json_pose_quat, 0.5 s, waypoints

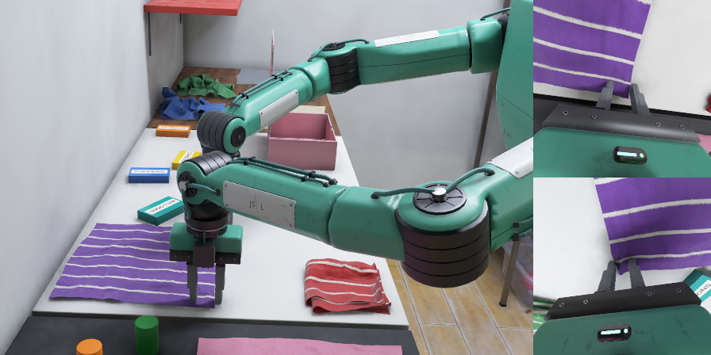R 697 -9 13, 1 0 -100, 100 0 1, 23. L 698 219 13, 0 0 -100, -100 0 0, 30. Base. Camera 611 1064 570, 0 -93 -38, -100 -1 4
{"right": {"position": [0.697, -0.009, 0.013], "rotation": [0.003, 0.707, 0.707, 0.004], "gripper": 0.023}, "left": {"position": [0.698, 0.219, 0.013], "rotation": [0.002, -0.706, 0.708, 0.000], "gripper": 0.030}, "base": [0.000, 0.000, 0.000]}

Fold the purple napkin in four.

{"right": {"position": [0.696, -0.009, 0.009], "rotation": [0.001, 0.710, 0.704, 0.003], "gripper": 0.032}, "left": {"position": [0.698, 0.219, 0.009], "rotation": [0.001, -0.706, 0.708, 0.002], "gripper": 0.033}, "base": [0.000, -0.001, 0.000]}
